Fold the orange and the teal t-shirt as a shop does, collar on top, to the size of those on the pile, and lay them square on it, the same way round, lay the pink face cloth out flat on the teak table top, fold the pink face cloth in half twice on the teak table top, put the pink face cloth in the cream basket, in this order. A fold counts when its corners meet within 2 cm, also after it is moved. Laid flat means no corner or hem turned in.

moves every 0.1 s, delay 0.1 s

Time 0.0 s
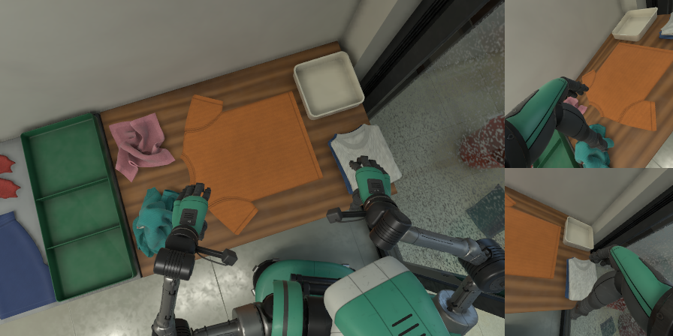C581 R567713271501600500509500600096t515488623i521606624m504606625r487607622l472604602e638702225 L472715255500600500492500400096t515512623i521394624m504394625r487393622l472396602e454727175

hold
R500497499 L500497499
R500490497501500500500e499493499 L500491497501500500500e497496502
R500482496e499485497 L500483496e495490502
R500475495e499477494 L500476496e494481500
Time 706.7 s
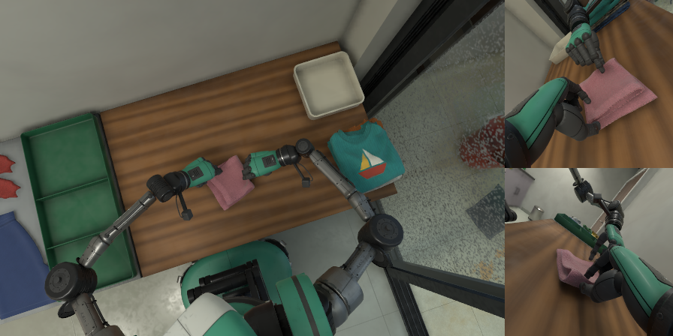C581 R498781288447583484421444475001t517533624i516554625m507545563r490543556l478542551e589734241 L468781288512599507416514447024t515480624i515426625m507457575r490460566l479461560e385732211

L500505500
L499505500501500499500
L500505500501500499500
L500504500
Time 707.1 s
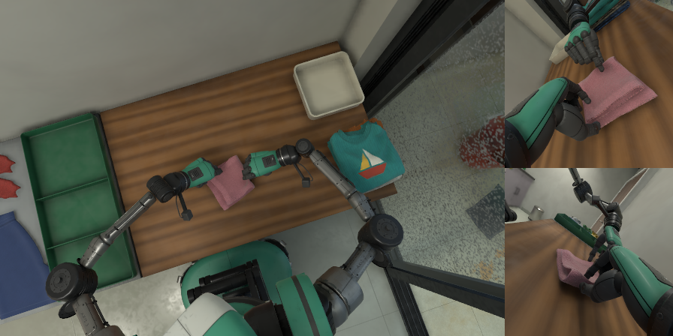C581 R498781288447583484421444475001t517533624i516554625m507545563r490543556l478542551e589734241 L468782288513599508416515447024t515480624i515426625m507457575r490460566l479461560e385733211

hold
hold
hold
L501500500500500499500t500495500i500504500
L502500501
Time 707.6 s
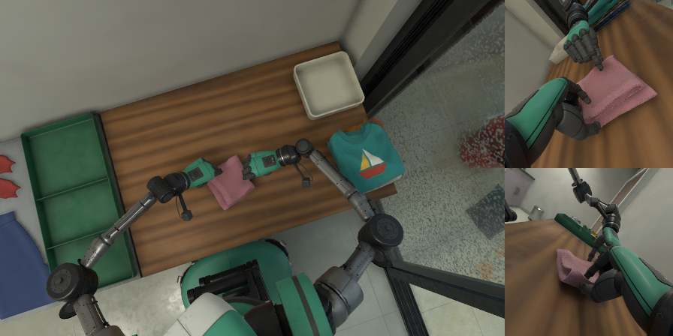C581 R498781288447583484421444475001t517533624i516554625m507545563r490543556l478542551e589734241 L468784288514599509417516447024t515480624i515426625m507457575r490460566l479461560e385734210

L503500502501500498500t500495500i500504500
L503499502502500498500t500496500i500504500
L502500501502500497500t500496500
L502500501502500496500i500504500
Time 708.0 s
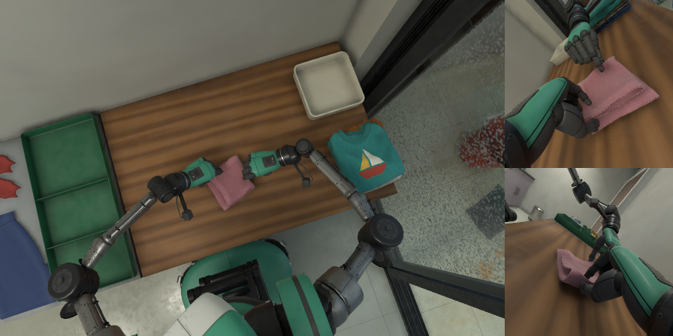C581 R498781288447583484421444475001t517533624i516554625m507545563r490543556l478542551e589734241 L470784289516598510417519447016t515475624i515430625m507457575r490460566l479461560e386735210

L502500501503500496500t500496500i500504500
L502499502503500496500t500496500i500504500
L502499502503500496500t500496500i500504500
L502500501502500496500t500496500i500504500
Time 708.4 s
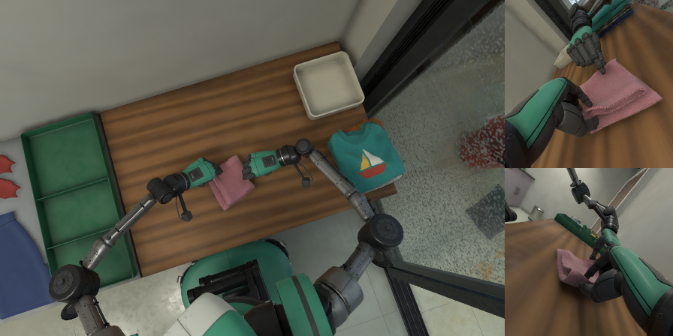C581 R498781288447583484421444475001t517533624i516554625m507545563r490543556l478542551e589734241 L471783290521597513418525448010t515471624i515435625m507457575r490460566l479461560e385737209

L502500501503500496500t500496500i500504500
L502499501503500496500t499496500i500504500
L502499501t499496500i500504500
L501499500499500500500t500495500i501505500
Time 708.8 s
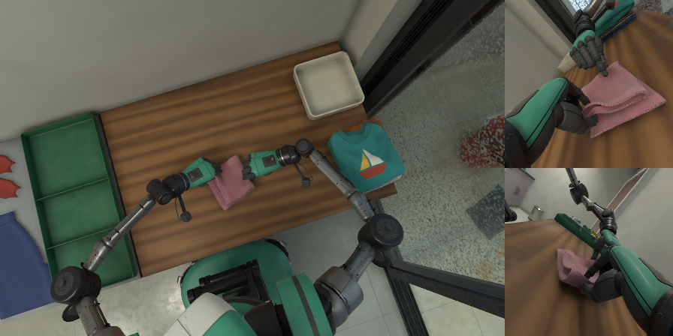C581 R498781288447583484421444475001t517533624i516554625m507545563r490543556l478542551e589734241 L472783290526595517420531450003t515466624i516439625m507457575r490460566l479461560e385739207

L501499501498500503500t500495500i500505500
L501499501498500504500t500494500i500506500
L501500500498500503500t500493499i501507499
Lt500491499i501508499
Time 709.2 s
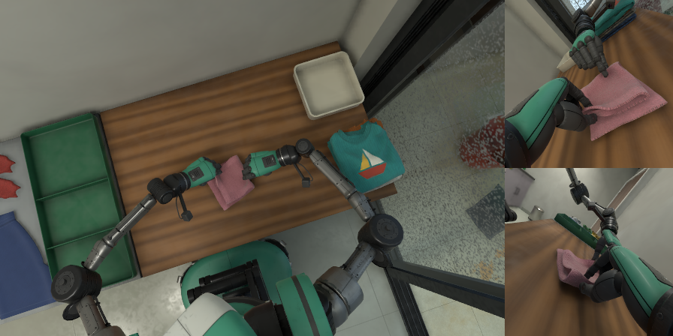C581 R498781288447583484421444475001t517533624i516554625m507545563r490543556l478542551e589734241 L472783291524596515419529449000t514464625i516442626m507457575r490460566l479461560e386738208

Lt501493498i501506498
Lt501487496i502512496m500500498r500500499l500500498
Lt502481494i503518494m500500497r500500497
L500499500t502480493i503520493m500500497l501500497
L500497500t502480493m500500497r500500497
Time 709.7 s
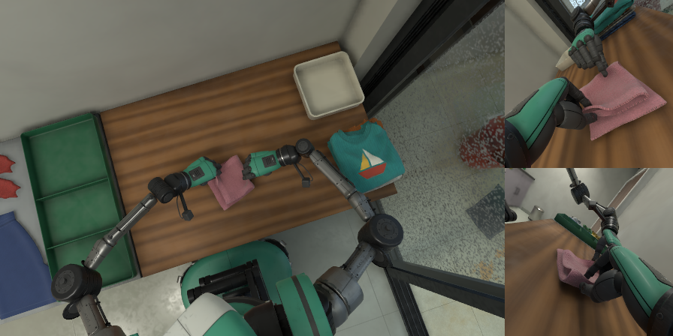C581 R498781288447583484421444475001t517533624i516554625m507545563r490543556l478542551e589734241 L472783291523596514419527449000t515463626i516444627m507457573r490460565l479461558e386738209

L500496499m500500497r500500497l501499497
L499495499m500500497r500500497
L498496498m500500497r500500497l500500498
L498496498m500500497r500500497l500500498
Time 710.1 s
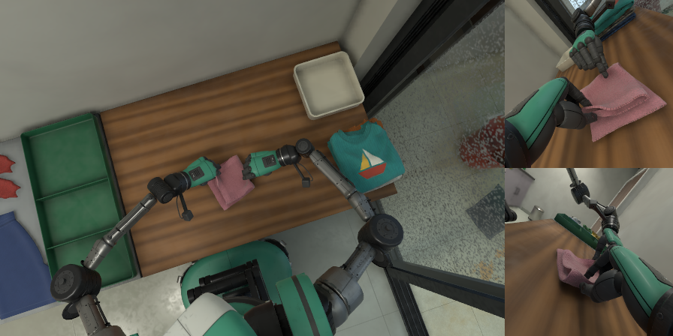C581 R498781288446583484421444475001t517533624i516554625m507545563r490543556l478542551e589734241 L472782290523596514419527449000t515463626i516445627m507457569r490460561l479460555e386737209

L497497497m500500497l500500498
L495498496m500500497r500499498l500499498
L494499494m500500497r500499498l500499498
L494499494m500499498
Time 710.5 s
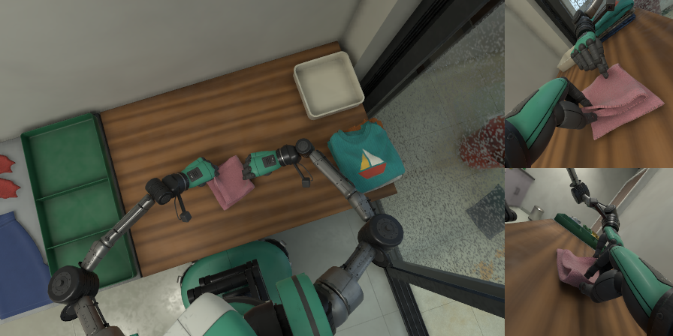C581 R498781288446583484421444475001t517533624i516554625m507545563r490543556l478542551e589734241 L471781289523596514419527449000t515463626i516445627m507457565r490460558l479460553e384737208

L496499495r499499499l500499499
L497500497m500499499
L498502498r500498499
L499503499
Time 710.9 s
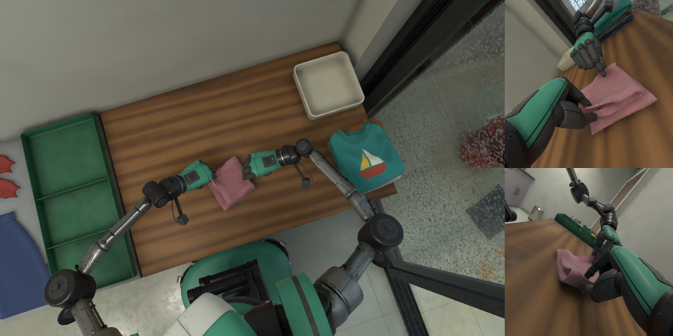C581 R498781288446583484421444475001t517533624i516554625m507545563r490543556l478542551e589734241 L469781287523596514419527449000t515463626i516445627m507456563r490459556l478458551e383737206

L499504499
L500504500
L500504500
L500502500
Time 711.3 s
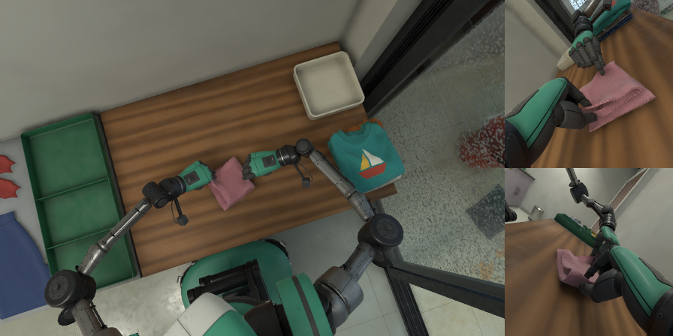C581 R498781288446583484421444475001t517533624i516554625m507545563r490543556l478542551e589734241 L469782287523596514419527449000t515463626i516445627m507455563r490457556l478458551e383737205

hold
hold
L498501499t502484494i503514494m500500501r499500501
L497501498500500501500t500501498i500497499m500501505r500502503l501501503
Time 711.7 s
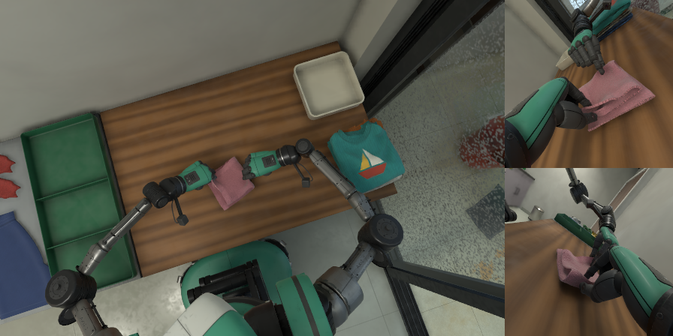C581 R498781288446583484421444475001t517533624i516554625m507545563r490543556l478542551e589734241 L469783287523596514419527449000t515463626i516445627m507455563r490457556l478458551e383738205

L497501497498500503500t500521500i499478500m500499507r500502505l501502507e498494502
L498500498497500505500t500528499i498472499m500501509r500502508l500502505e500491506
L498500499497500505500t500526499i499473498
L498499499497500504500t500513499i499488499m499501504r500500504l500500502
